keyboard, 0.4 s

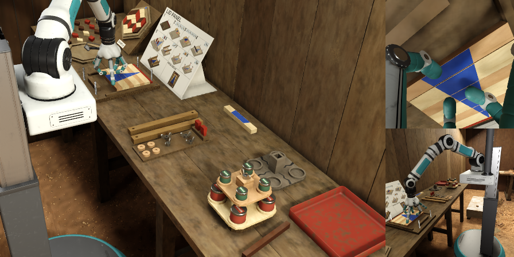R -320 961 1844, 3 100 2, 86 -3 51, 42, tips 0 -29 133, 110 -36 132, 17 23 133, -17 23 133, -110 -36 132. Base. Camera 1827, 3 56 83, 100 -5 0

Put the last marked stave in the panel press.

> a1 r2 w1 index 1 -1 -1
